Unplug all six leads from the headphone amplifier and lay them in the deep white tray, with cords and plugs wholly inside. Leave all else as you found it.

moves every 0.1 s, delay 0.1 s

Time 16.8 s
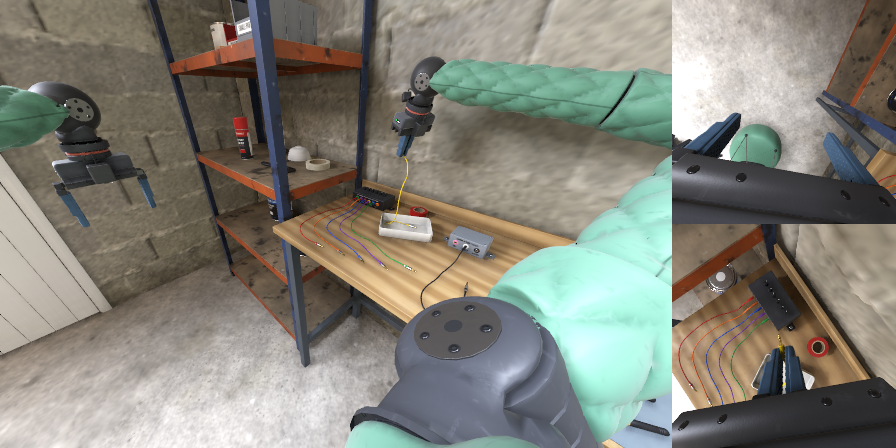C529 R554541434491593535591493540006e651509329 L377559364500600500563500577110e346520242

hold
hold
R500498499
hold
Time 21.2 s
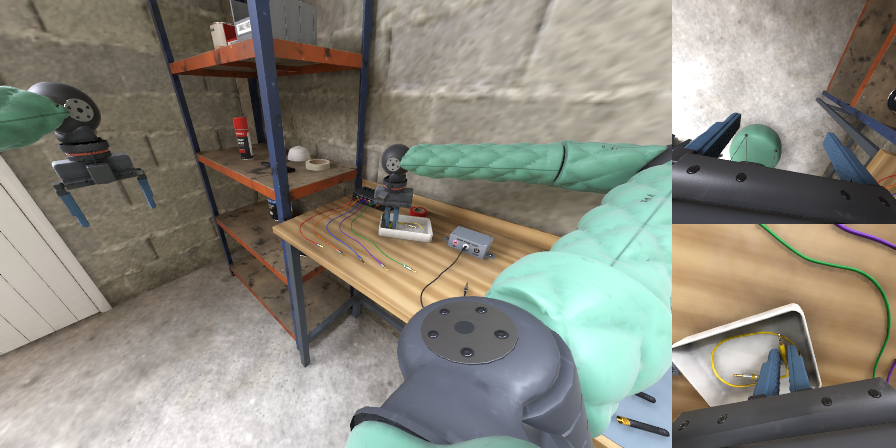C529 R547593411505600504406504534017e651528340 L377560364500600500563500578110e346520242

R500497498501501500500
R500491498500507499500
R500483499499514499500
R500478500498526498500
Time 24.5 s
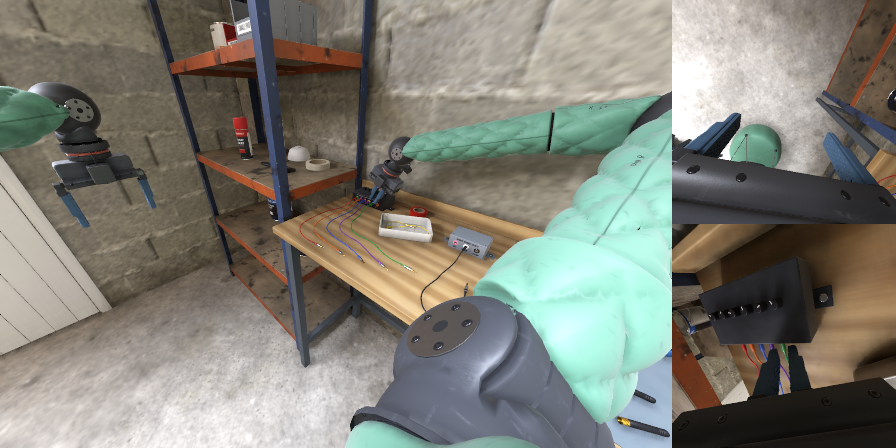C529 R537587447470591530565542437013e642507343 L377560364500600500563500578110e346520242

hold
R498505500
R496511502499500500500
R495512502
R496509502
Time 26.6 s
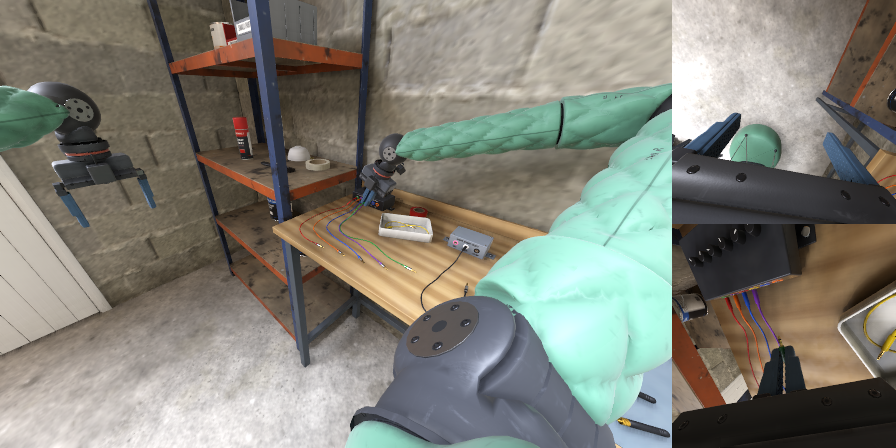C529 R528578427470591529566541437005e643501336 L377560364500600500563500578110e345520242

R512441458497494498500
R515438459497493497500
R517438461497493496500
R519436461496493496500
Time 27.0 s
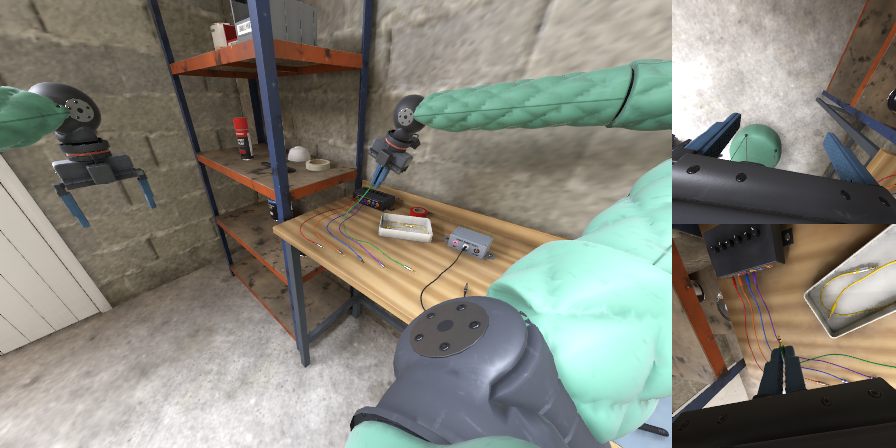C529 R533553411472593523573536442005e649496320 L377560364500600500563500578110e346520242

R520437463496492496500
R521438466497492496500e507504484
R521439468497492496500e510518498
R521442469497492496500e507514501
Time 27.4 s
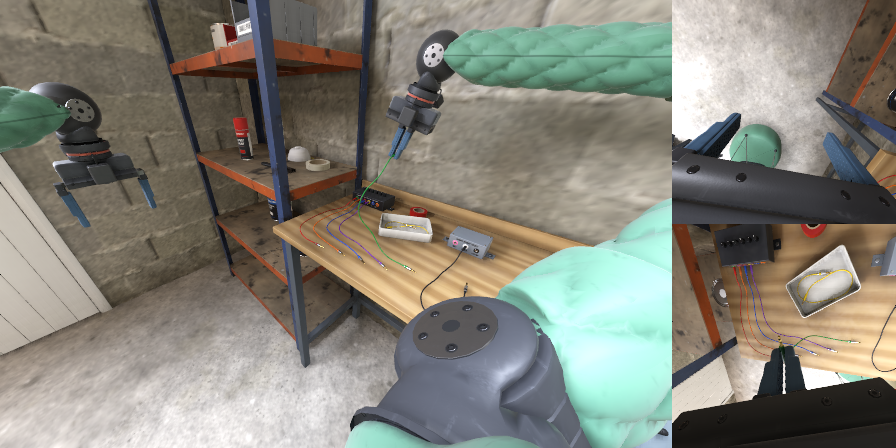C529 R542528397475595516581530449005e653498311 L377559364500600500563500578110e346520243

R521444472496492496500e501500497
R520447474497493496500e497491494
R518450476497493496500
R517453480498492495500
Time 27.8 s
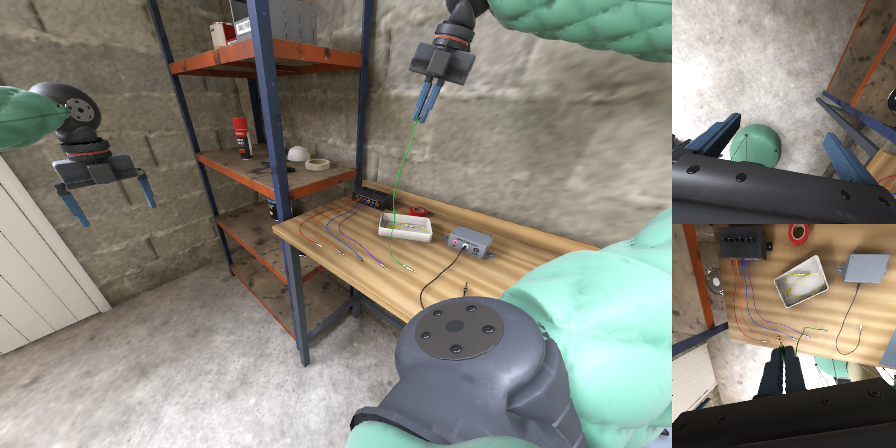C529 R550506386479597510587523457005e654497306 L377559364500600500563500578110e346520243

R517457487498492495500
R516462494498492495500
R514468501497492496500
R513472509498493496500
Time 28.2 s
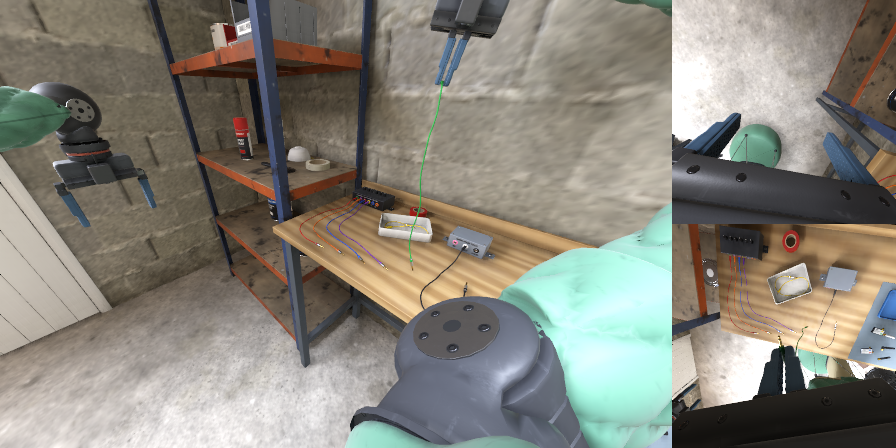C529 R557491384485599505593516467005e651492307 L377560365500600500563500578110e346520243

R511479518499493495500e485483515
R511482526499492495500e482479517
R509487533499493495500e481483524
R509490538499493495500
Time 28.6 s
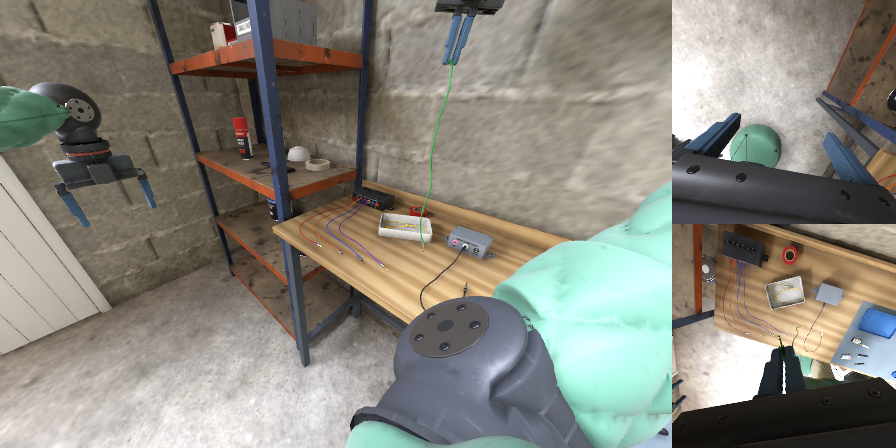C529 R561483395491600501597509477005e645485313 L377560364500600500563500578110e346520243

R508494541499493495500
R507496541500493496500e479487528
R506497538501494496500e479485523
R506496533501495496500e477481516
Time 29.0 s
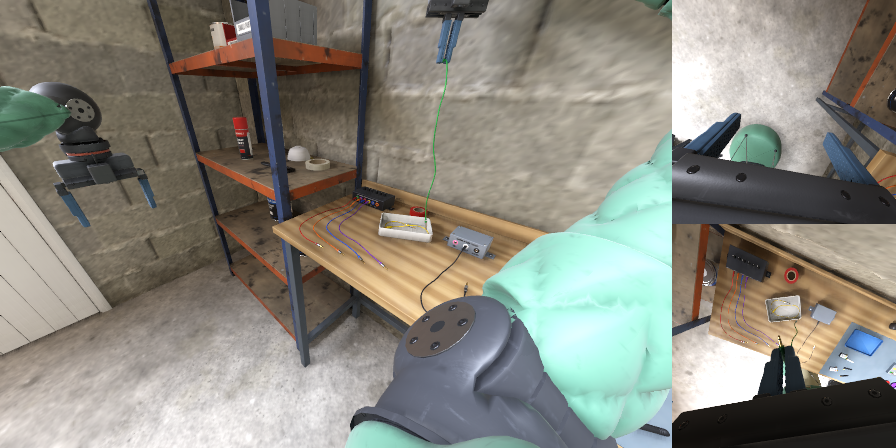C529 R564482412497600499599503486005e637481322 L377560364500600500563500578110e346520242

R505497529500496497500e476478511
R504498525e480484512
R503498521501499499500e486493516
R503499517e490499516
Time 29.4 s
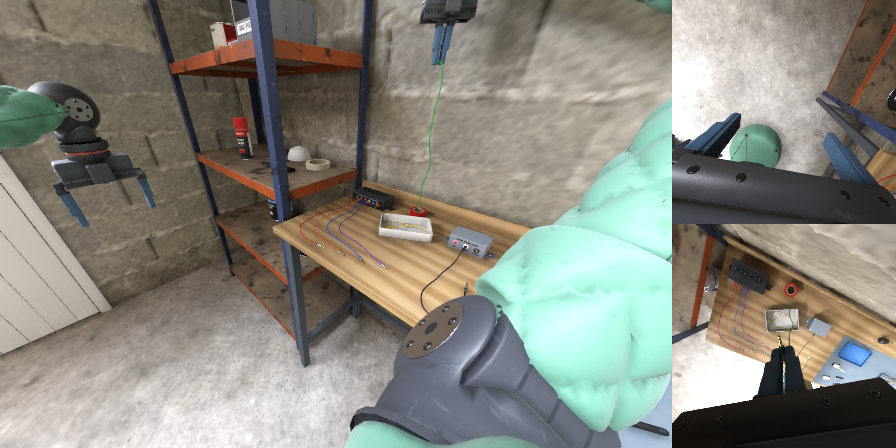C529 R566482424500600499600500490005e631475326 L377560364500600500563500578110e346520242

R502499510
R501498505
hold
hold
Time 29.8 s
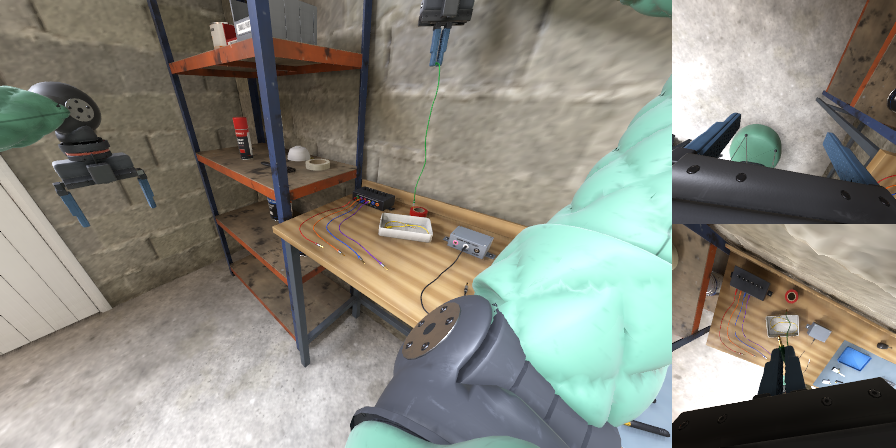C529 R566482427500600499600500490005e629474328 L377560364500600500563500578110e346520242

hold
hold
hold
hold
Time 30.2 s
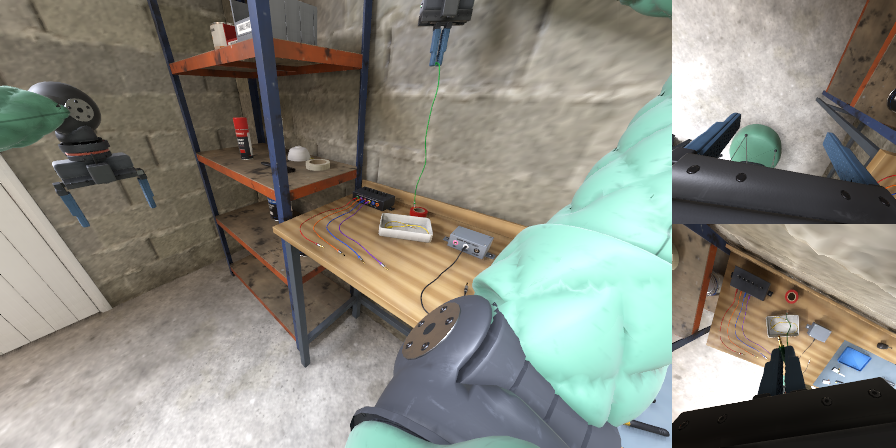C529 R566482427500600500600500490005e629474328 L377560364500600500563500578110e346520242

hold
R501498497
hold
hold
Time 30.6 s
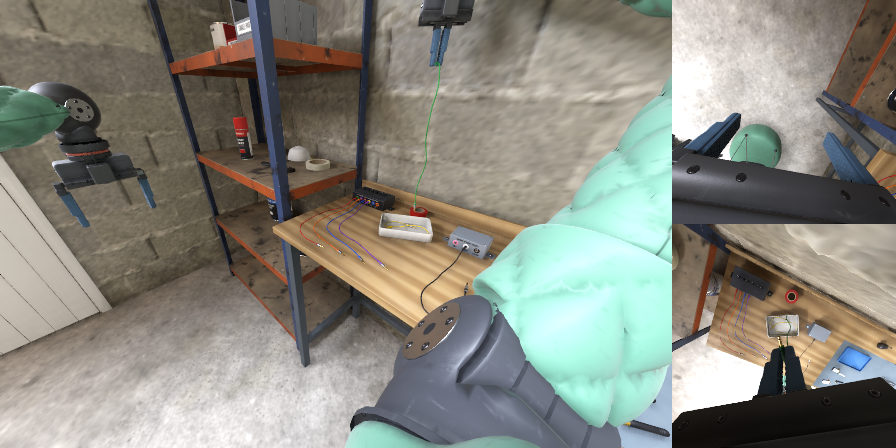C529 R566482427500600500600500490006e630474328 L377560364500600500563500578110e346520242

hold
hold
hold
hold
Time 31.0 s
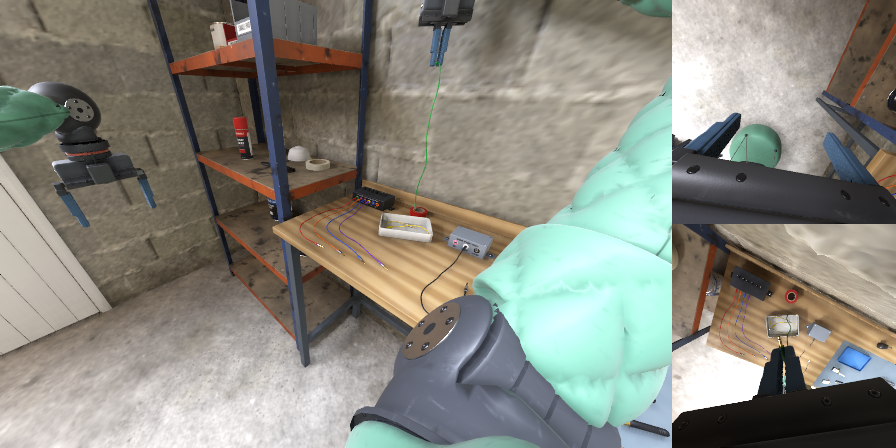C529 R566482427500600500600500490006e630474328 L377560364500600500563500578110e346520242

hold
hold
hold
hold
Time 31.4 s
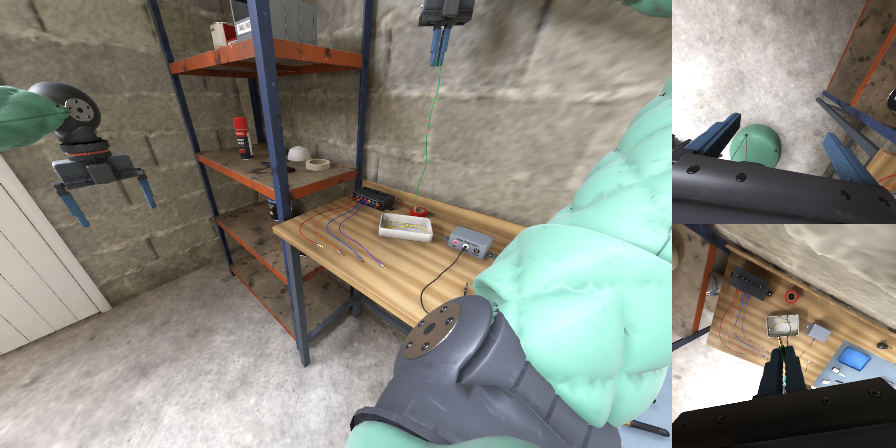C529 R566482427500600500600500490006e630474328 L377560364500600500563500578110e346520242

hold
hold
hold
hold
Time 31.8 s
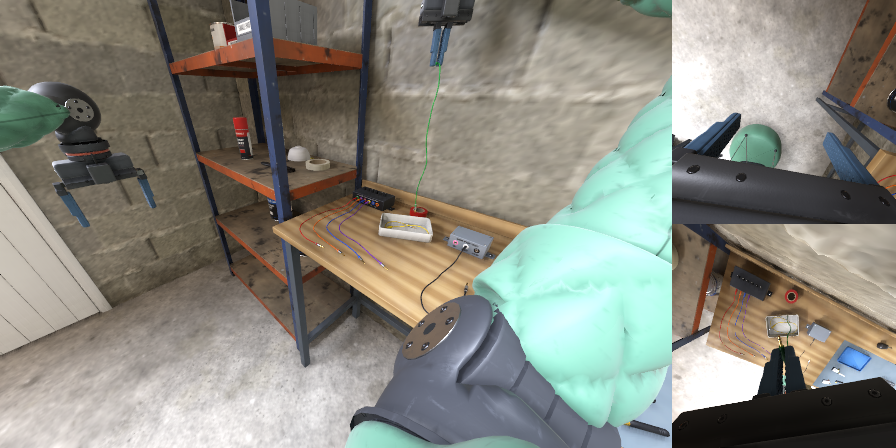C529 R566482427500600500600500490006e630474328 L377560364500600500563500578110e346520242

hold
hold
hold
hold
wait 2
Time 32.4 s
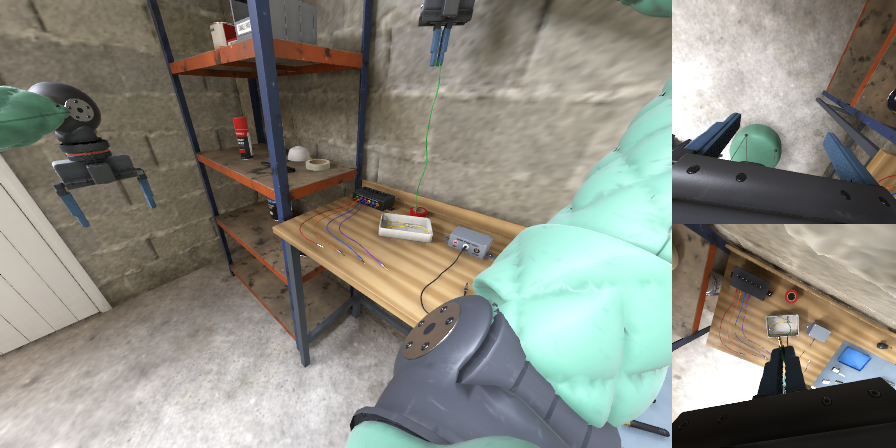C529 R566482427500600500600500490006e630474328 L377560364500600500563500578110e346520242

hold
hold
hold
hold
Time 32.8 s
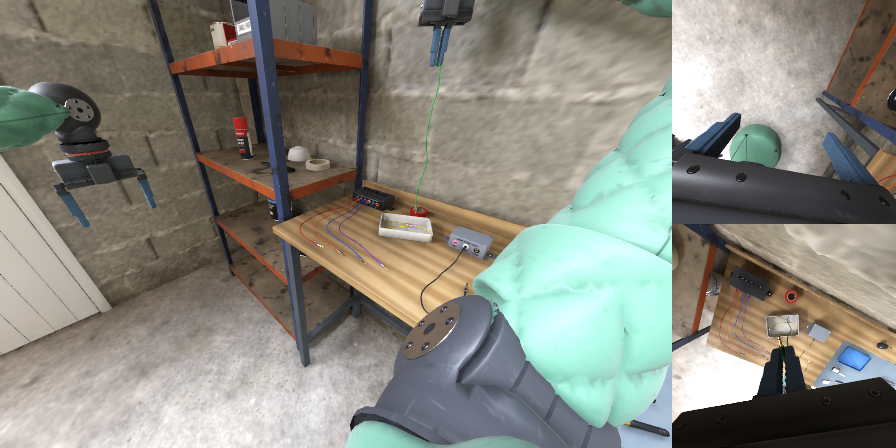C529 R566482427500600500600500490006e630474328 L377560364500600500563500578110e346520242

hold
hold
hold
hold
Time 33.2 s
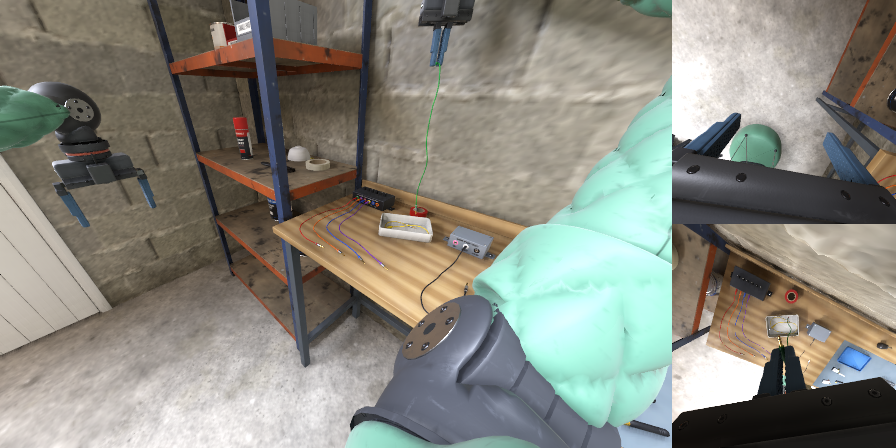C529 R566482427500600500600500490006e630474328 L377560364500600500563500578110e346520242

hold
hold
hold
hold
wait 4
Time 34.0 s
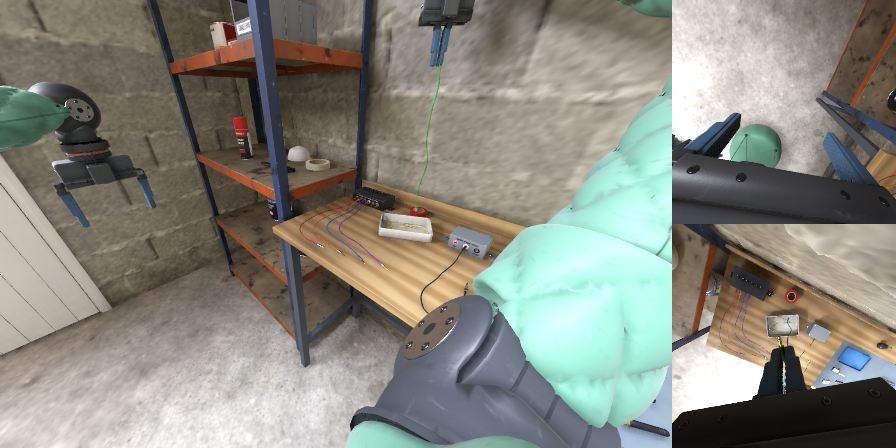C529 R566482427500600500600500490006e630474328 L377560364500600500563500578110e346520242

hold
hold
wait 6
R502500501501495498500
R505501504501489497500
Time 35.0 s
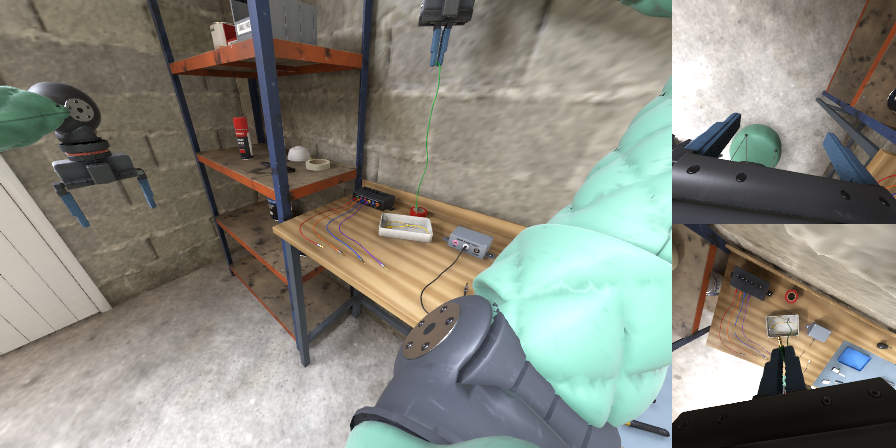C529 R566482427500600500600500491006e630475328 L377560364500600500563500578110e346520242

R506503508502485495500e492497508
R504505510503485494500e488488501
R498505511505489495500e489489502
R491506512507497497500
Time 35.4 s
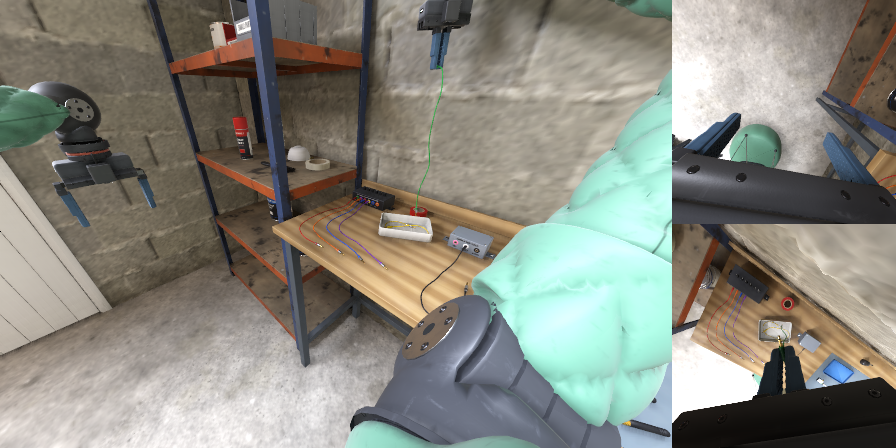C529 R568484432507600504599493511006e627472328 L377559364500600500563500578110e345520242

R483507514509508499500
R474509516511517501500e487497515
R466510517512524502500e482493516
R463511516512525503500e478487513
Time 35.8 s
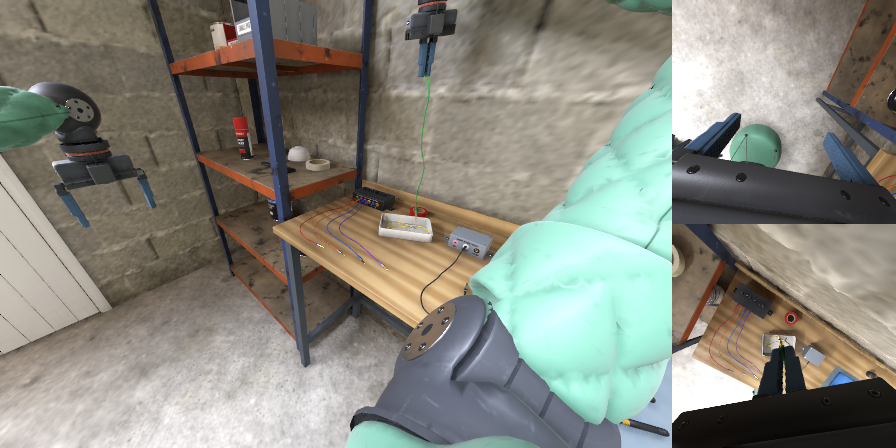C529 R559488439510598515599491495006e623470331 L377559364500600500563500578110e346520242

R465512515511521502500
R471514513509512502500e478486509
R482518510505497503500e492500511
R493520507501484503500
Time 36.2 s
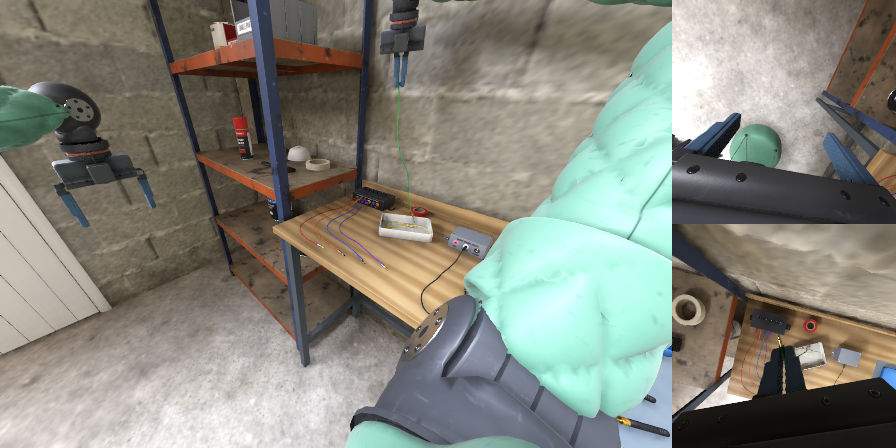C529 R546495445512596526595496470006e617465332 L377560364500600500563500578110e346520242

R504523502497472503500
R511525496494464502500
R516529486492457502500e533555520
R519532476490455501500e531554515
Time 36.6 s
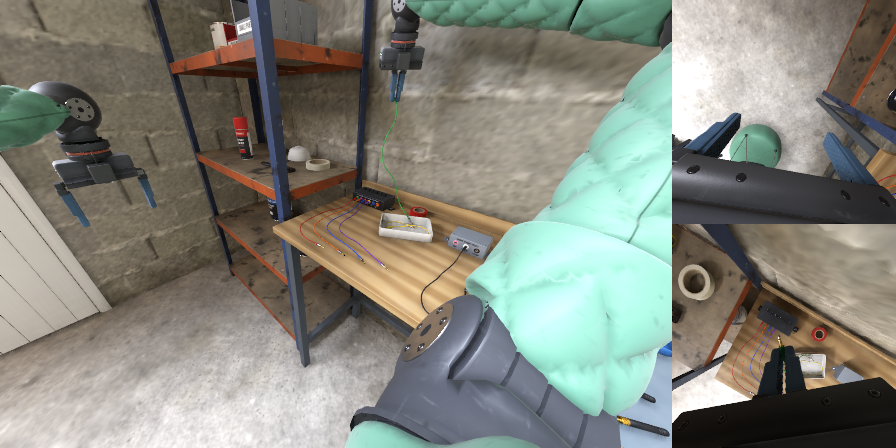C529 R548506446498597523599499514006e631484338 L377559364500600500563500578110e346520242

R520534466488456500500e528551510
R520536460488457499500e523545507
R518539459488456497500e518531500
R516538462489458496500e510511494
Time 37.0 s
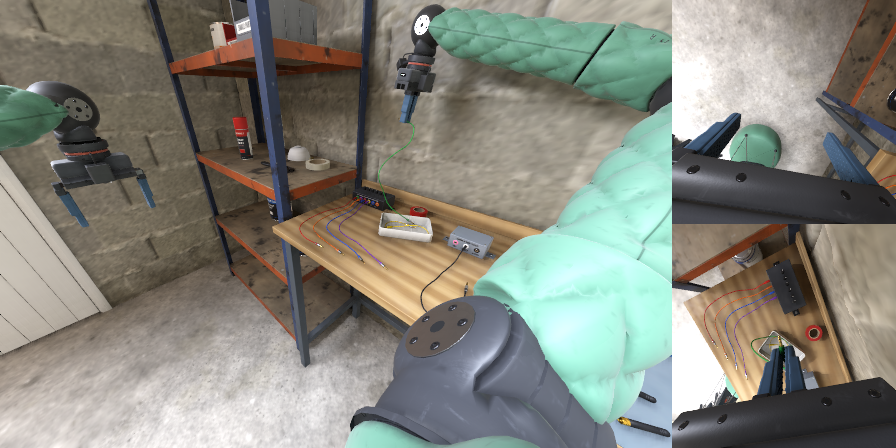C529 R556521432488599503571506570006e643502338 L377559364500600500563500578110e345520242

R510524475493474497500e502500496
Re498499502
R501499497499499500500 L500498498
hold
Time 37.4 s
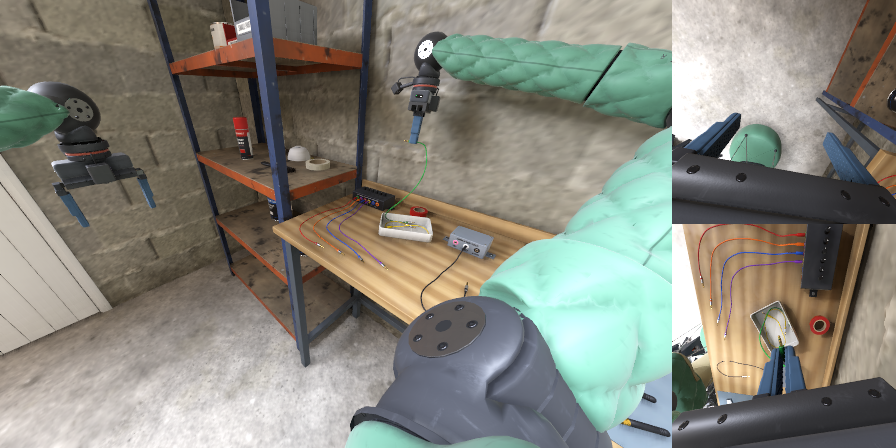C529 R559530425493599492546511588006e644502335 L377559364500600500563500577110e345520242

R501499499500500500500
hold
hold
hold
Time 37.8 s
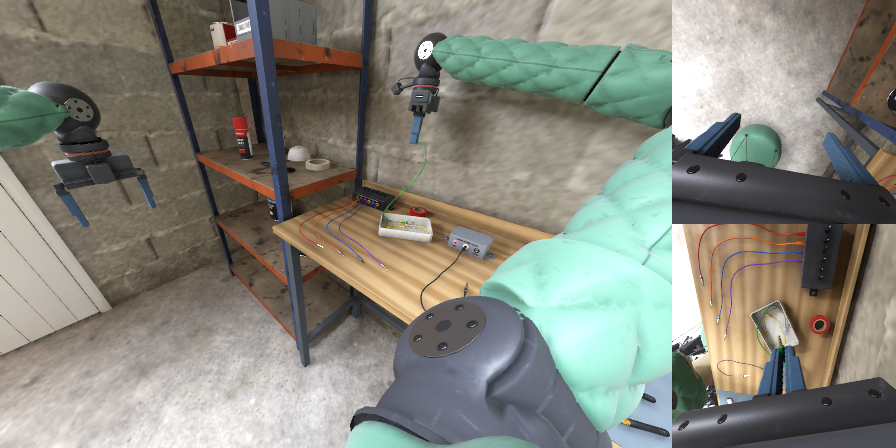C529 R559530425492599491546511588006e644502335 L377559364500600500563500578110e345520242

L500499499
hold
R500500498500498500500
R497509498500492503500
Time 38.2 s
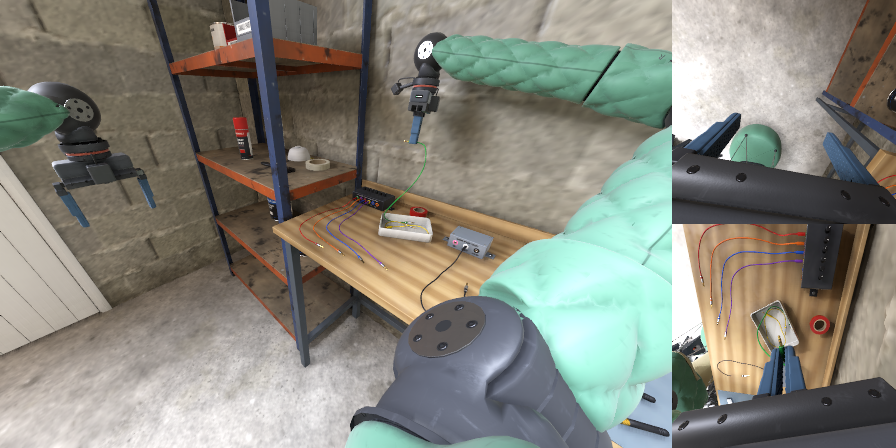C529 R559530425493599491546511588006e644502335 L377560364500600500563500578110e346520242

R493521498500484507500
R490532498498476509500
R488537495496471509500
R490533490495472504500
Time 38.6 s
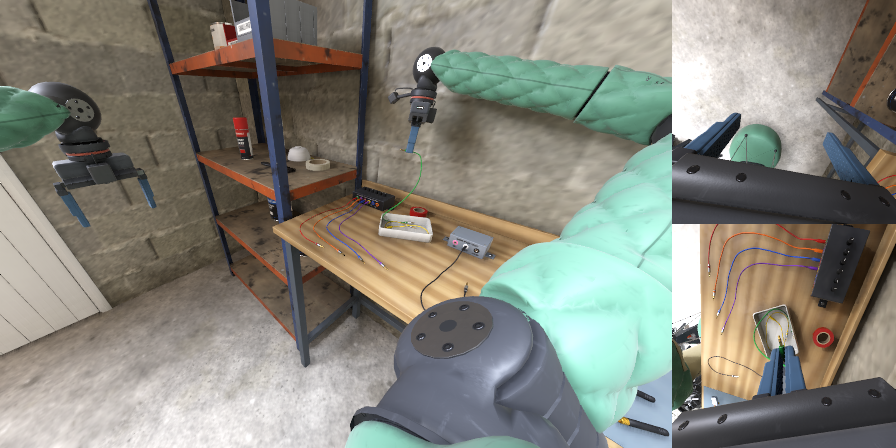C529 R556541425486598486520517597006e647514340 L377560364500600500563500578110e345520242

R493526484495475498500e493510517
R497516477495480492500e489485508 L499498497
R499509473497484489500e486465499
R496508473498487492500e487465496
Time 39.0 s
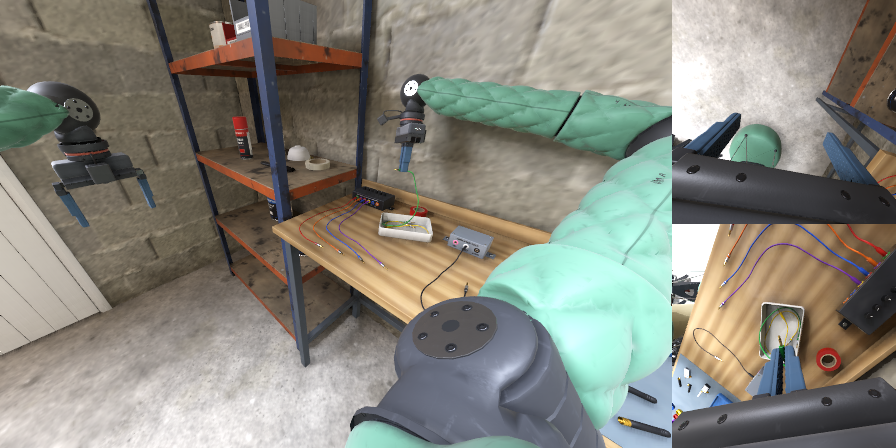C529 R553551417497597475488524596006e644509340 L377560364500600500563500578110e345520241

R491512476498487498500e493487502
R483520481496485508500e500514510
R477528487495484517500e504531515
R476535492494483520500e505536517
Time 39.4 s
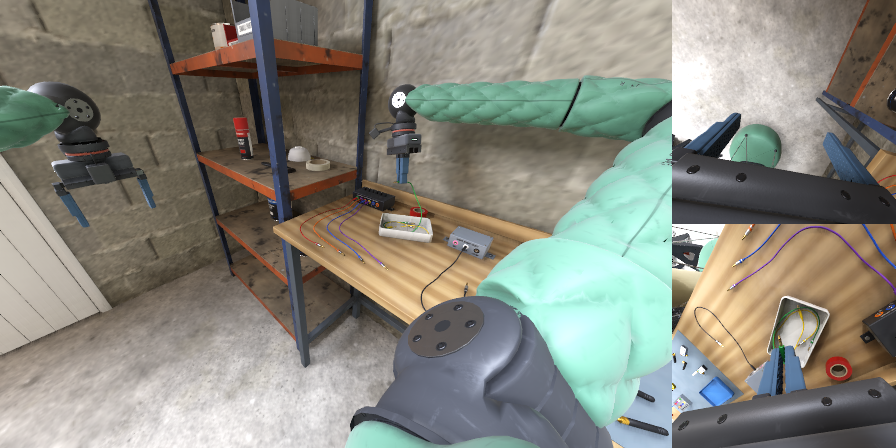C529 R548558409500596472467527590006e645510341 L377559364500600500563500578110e346520243

R478539494495482520500e503534517
R489541496501483513500e501522511
R501543497507483506500
R512539498512485500500
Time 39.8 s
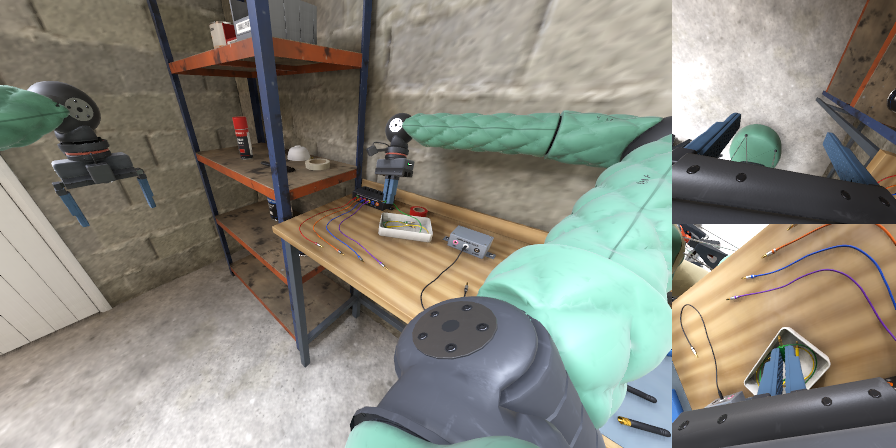C529 R541576407486593466440519578006e646519343 L377559364500600500563500578110e345520242

R518536499516487496500
R519529499516489495500
R515521499513492496500
R509511500508495498500
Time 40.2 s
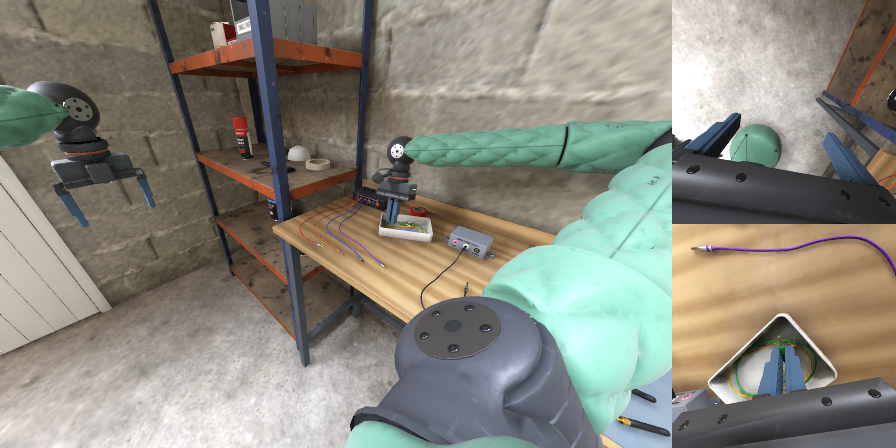C529 R548591407495599484427508568006e649516337 L377559364500600500563500578110e345520242

hold
hold
hold
hold
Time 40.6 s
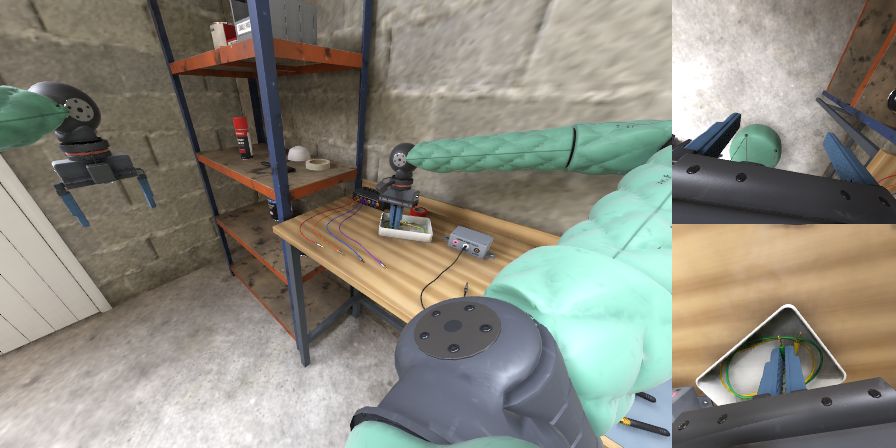C529 R549593407497599488425505566006e650516336 L377559364500600500563500578110e346520242

hold
hold
hold
hold
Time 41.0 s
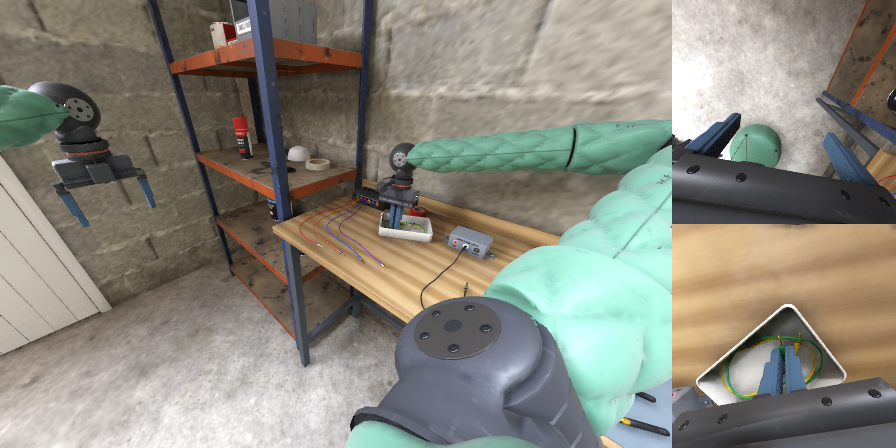C529 R549593407497599488425505566006e650516336 L377559364500600500563500578110e346520242

hold
hold
hold
hold
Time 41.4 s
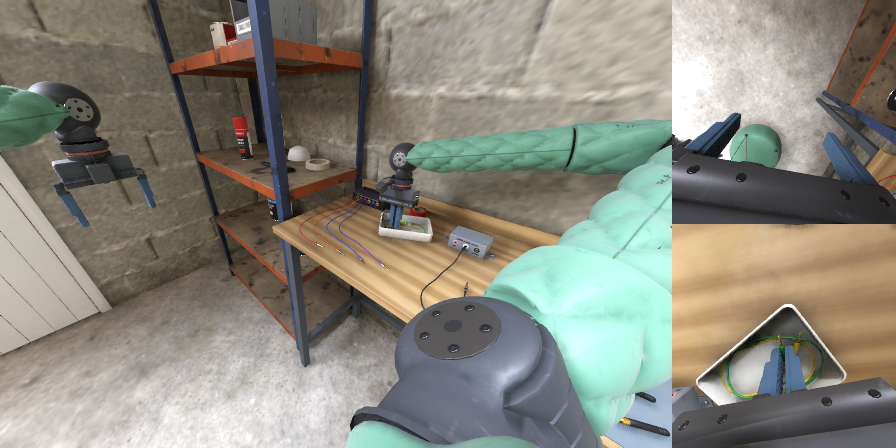C529 R549593407497599488425505566006e650516336 L377559364500600500563500578110e346520242

hold
hold
hold
hold
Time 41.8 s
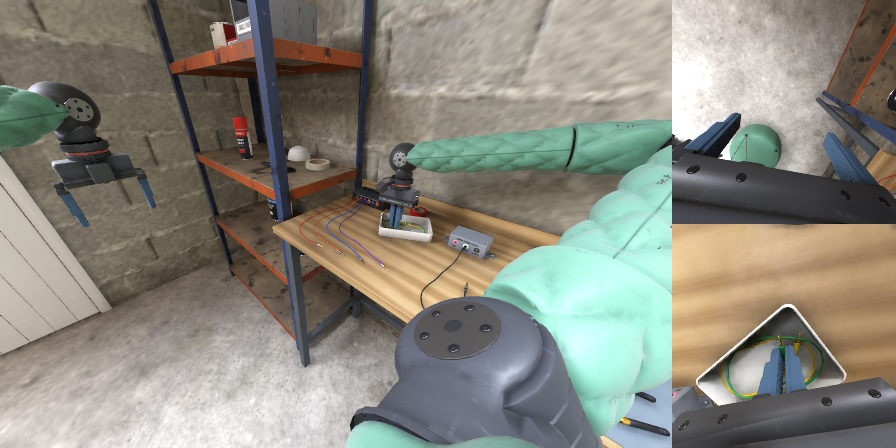C529 R549593407497599488425505566006e650516336 L377559364500600500563500578110e346520242

hold
hold
hold
R500498498500500500511
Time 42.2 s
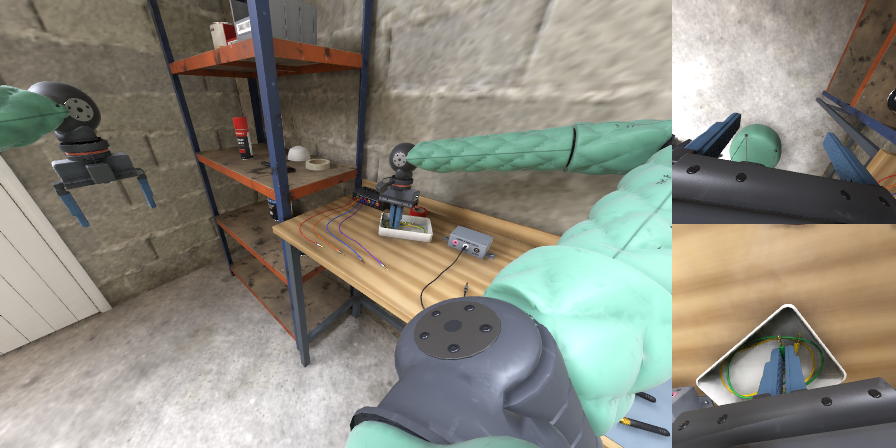C529 R549593407497599488425505566006e649516336 L377559364500600500563500578110e346520242

hold
hold
hold
R500497499501501500500
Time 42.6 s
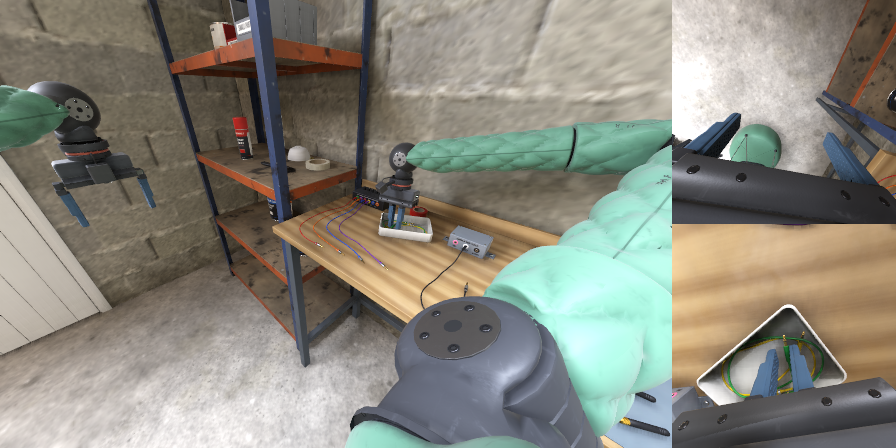C529 R549593407497599488425505566017e650516336 L377559364500600500563500578110e346520242

R500490499500507499500
R500482499499514498500
R500474501498526497500
R498471504497537497496
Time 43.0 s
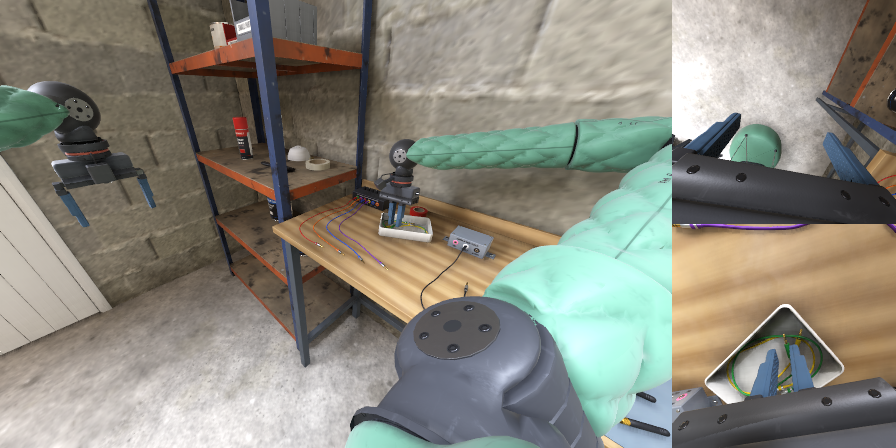C529 R549588407497599488435507576017e649513335 L377559364500600500563500578110e345520242

R496473511496546497500
R493478518495550497500
R491485522494551498500
R490490525493553499500
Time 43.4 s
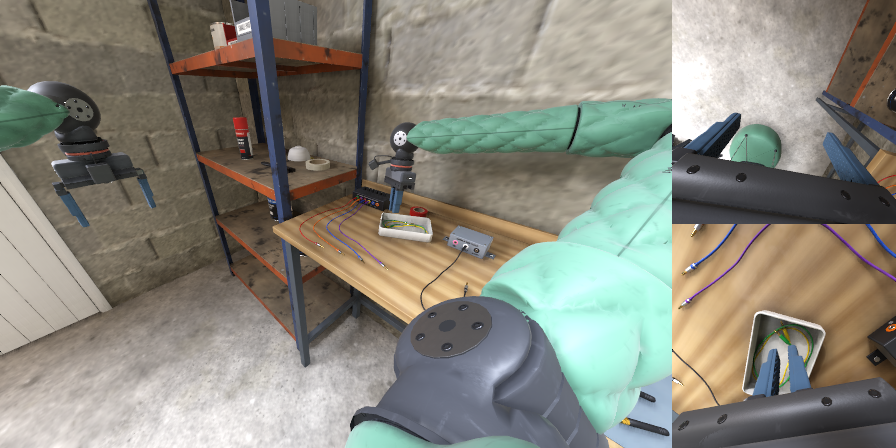C529 R547578413493599485497515599013e645507339 L377559364500600500563500578110e346520242

R490493527493554501500
R490495527494553502500
R490497528495553503500
R490498528495553504500
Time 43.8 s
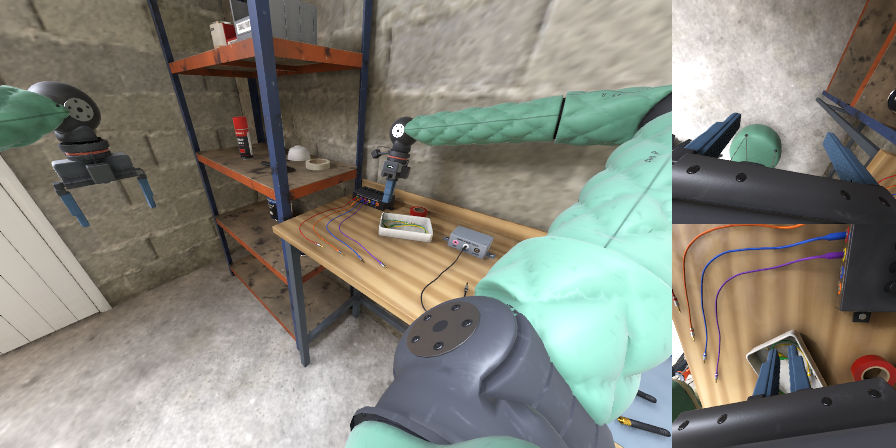C529 R543576425480597486566524571013e640503342 L377559364500600500563500578110e346520242

R490499528496553505500e488486507
R490500528497554506500e486481505
R489503528499554507500e483476504
R490505527500553507500e478471505
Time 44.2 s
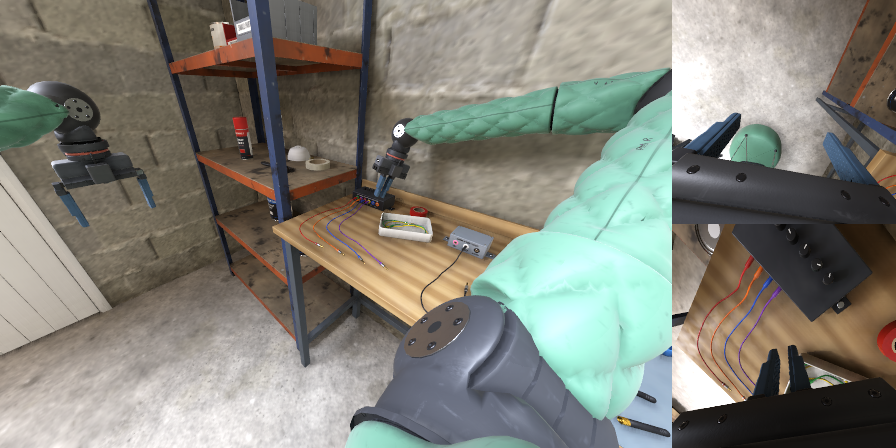C529 R538577437467594501594533504013e635494342 L377560364500600500563500578110e345520242

R491510525501549506500e471467508
R492514522502544506500e464465511
R494517516503532505500e465471513
R496515510502520503500e471481514
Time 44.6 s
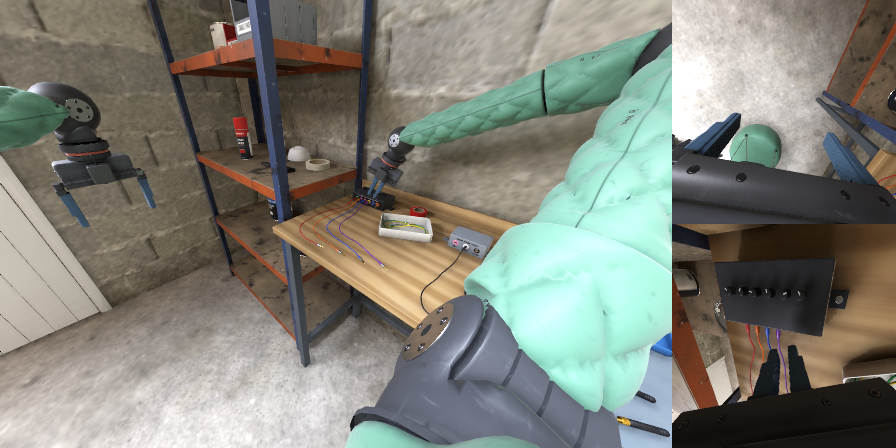C529 R535583448468592524573540445013e623479343 L377560364500600500563500578110e346520242

R498509504501510501500e482492513
R500502500501504500500
hold
hold
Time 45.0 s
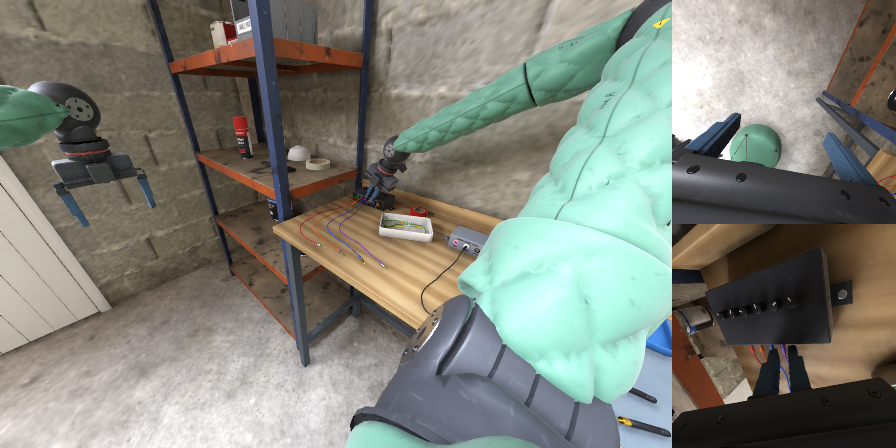C529 R534587450470591530565542436013e619476344 L377559364500600500563500578110e346520242

hold
hold
R500498500
hold
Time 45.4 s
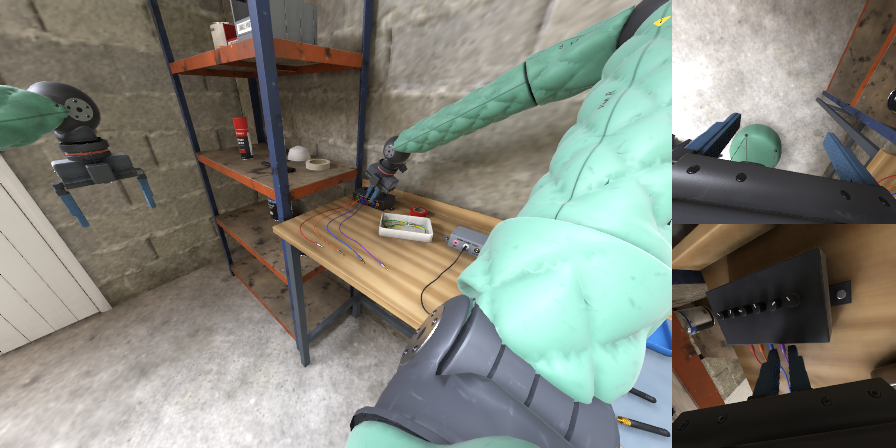C529 R534586450470591530565542436013e619476345 L377560364500600500563500578110e346520242

hold
hold
R498504500500499500500
R495509501500499501500
R495511502
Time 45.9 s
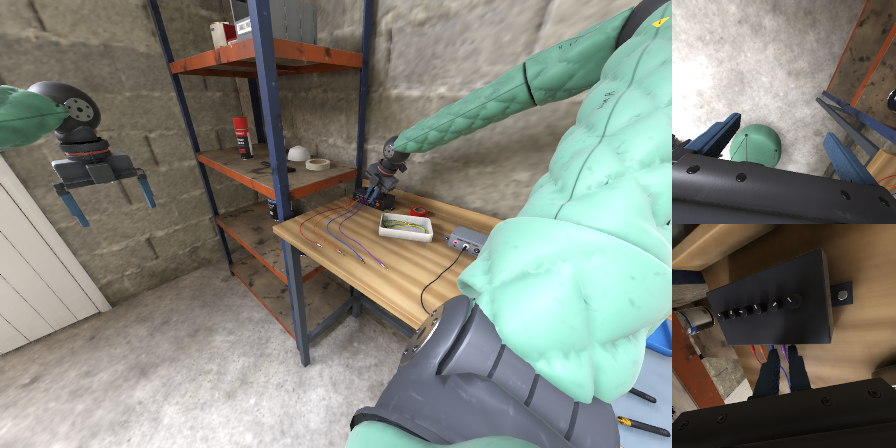C529 R533588451470591529565542437013e619477347 L377559364500600500563500578110e346520242

R496509502
R498505501
R499502500500500500487
hold
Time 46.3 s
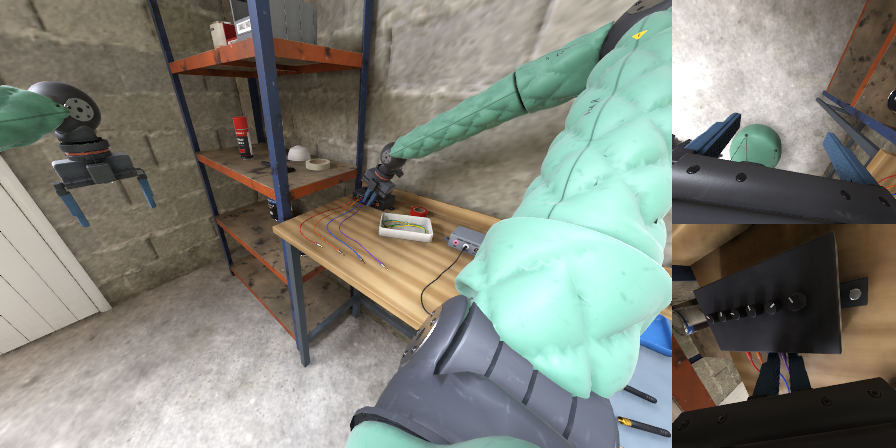C529 R532592452469591529565542437013e618479349 L377560364500600500563500578110e346520242

hold
hold
R500498498
R497498495
R492498491
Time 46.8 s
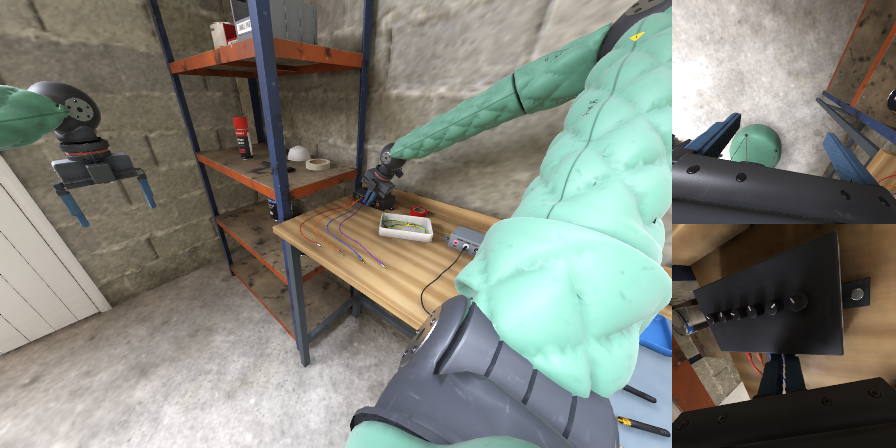C529 R532592452469591529565543437005e618479349 L377560364500600500563500578110e346520242

R486498484
R481497478
R482493476e486487501
R486485476
